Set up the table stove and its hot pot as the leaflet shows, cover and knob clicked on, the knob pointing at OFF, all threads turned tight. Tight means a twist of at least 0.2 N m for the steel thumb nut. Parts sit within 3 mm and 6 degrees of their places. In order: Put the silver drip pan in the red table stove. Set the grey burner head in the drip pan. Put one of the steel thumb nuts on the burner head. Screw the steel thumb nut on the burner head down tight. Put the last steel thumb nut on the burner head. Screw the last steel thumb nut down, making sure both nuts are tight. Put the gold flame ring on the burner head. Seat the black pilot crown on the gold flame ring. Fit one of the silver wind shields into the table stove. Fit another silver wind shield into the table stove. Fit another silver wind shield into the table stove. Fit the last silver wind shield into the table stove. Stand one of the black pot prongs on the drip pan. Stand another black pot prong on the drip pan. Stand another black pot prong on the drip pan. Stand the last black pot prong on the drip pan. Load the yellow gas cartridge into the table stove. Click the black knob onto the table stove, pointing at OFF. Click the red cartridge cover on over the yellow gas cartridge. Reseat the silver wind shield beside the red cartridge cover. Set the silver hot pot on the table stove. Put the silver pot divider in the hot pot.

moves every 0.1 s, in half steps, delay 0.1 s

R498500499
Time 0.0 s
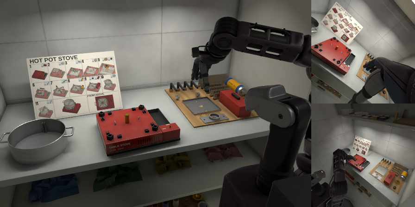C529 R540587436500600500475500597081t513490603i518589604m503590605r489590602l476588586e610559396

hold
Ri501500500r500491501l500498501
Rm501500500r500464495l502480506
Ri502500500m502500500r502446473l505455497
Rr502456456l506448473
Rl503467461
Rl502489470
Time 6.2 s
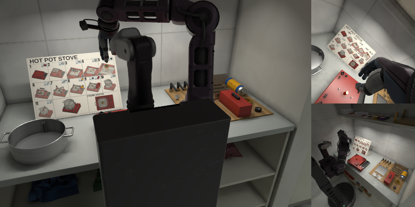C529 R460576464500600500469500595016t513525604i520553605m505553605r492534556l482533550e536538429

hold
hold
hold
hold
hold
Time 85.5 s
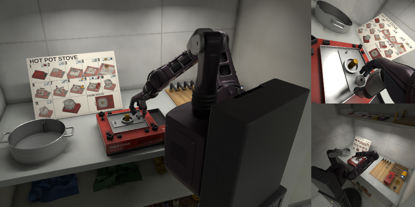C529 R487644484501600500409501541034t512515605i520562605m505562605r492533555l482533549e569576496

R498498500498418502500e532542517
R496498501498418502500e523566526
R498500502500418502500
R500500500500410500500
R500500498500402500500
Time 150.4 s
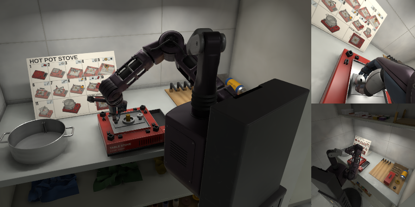C529 R464644475499600500508500600020t512522605i520555605m505554605r492536548l481535544e518568472

Rt501502500i500499500m500499500l500500501
Rt500499500i499500500m500501500r500500499l499500499
Rt500497500i500502500m500502500
Rt500495500i500505500m500505500
Rt501494500i500507500m500508500r500500502l501500501
Rt501496500m500506500r500498503l501498502
Rt501499500r500498503l501499505
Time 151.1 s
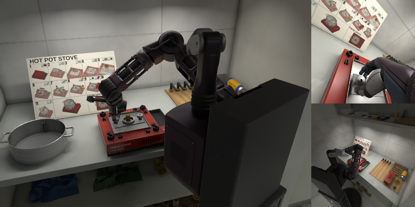C529 R464644475499600500508500600030t511517605i520560605m505560605r492536549l481534544e518568472

Rr500499503
Rr500499503
R500498498500498500500r500500502
R500498498500470500500r500500502l500500501e517490507
R500500498500432500500
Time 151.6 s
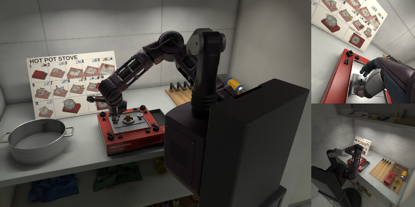C529 R464644475500600500506500600034t512516605i519563605m505563605r492533554l482533549e520567472

R502500498500406500500e559486539
R502498498500400500500r500500501e571516569
R502498498500398500500e577538580
R500500500500398500500
R500500498500398502500
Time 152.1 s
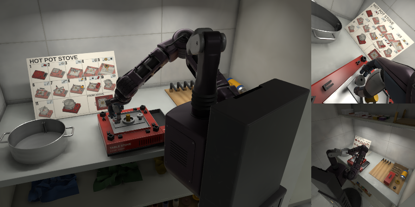C529 R464644475501600500429501571034t512516605i519563605m505563605r492533555l482533550e537571488

R501500496498398502500
R500500498498404502500e547522527
R498498500500414502500e531534525
R496496499500418502500
R498500500500416500500
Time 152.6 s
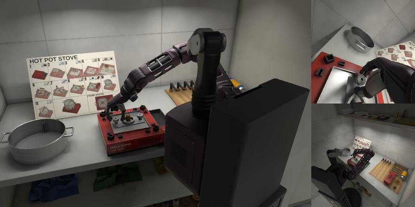C529 R464644475500600500400500494034t512516605i519563605m505563605r492533555l482533550e548581497

R500500500500414500500
R498500498500410500500
R498500498500402500500
R499500496500398500500e439554491
R501500496500400502500e428522479
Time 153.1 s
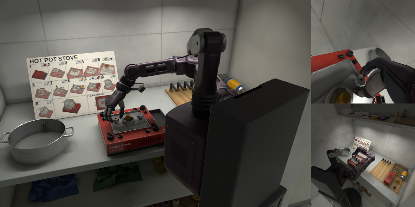C529 R464644475501600500429500430034t512516605i519563605m505563605r492533555l482533550e544598500

R499500496500428502500
hold
R500500498502494498500
hold
Rt500504500i500496500m500497500
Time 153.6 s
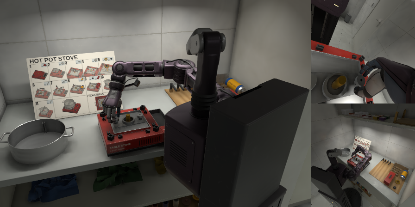C529 R464644475500600499471499404034t512516605i519563605m505563605r492533555l482533550e534601497

Rt500505500i500495500m500495500
R500500498t500505500i500495500
Rt500505500i500495500m500495500
Rt500504499i500498499m500499499
Rt502516496i500493498m500493498r500500499l501500499
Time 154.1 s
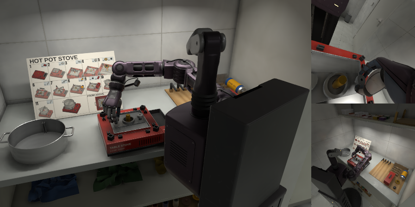C529 R464644475500600500471500404023t512521605i519557606m505557605r492533555l482533550e534601497

Rt503526490i499488496m500489495r500500497l501500498
Rt504532485i498484494m499485493
Rt503530486i498485495m499486494l501500498
Rt503532485i498483494m499484493r500500498l500500498
Rt502529487i498485495m500485494r500500498
Rt502525489i498487496m501488495r500500498l500500498
R499498496500502500500t501521492i498491497m501491497r500500498
R499498496500532500500t500515495i499493498m501494498r500500498l500501498e529482508
R498498498502572500500t499510497i499496499m500496499r500501498
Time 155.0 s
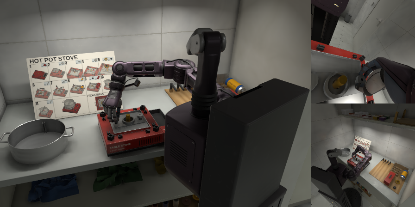C529 R464644475500600500470500405018t514524604i520554605m505555604r492533550l482533545e534601497

R500498498502596500500t499508498i499497499m500497499l500501498
R498498498500600500500t500507499i499498500m500497500e560440505
R498498498498596502500t501508498i499497499m500496499r500501499l500501499
R498498498500590502500t502514496i499494499m499494498
R498498498500584502500e497388451
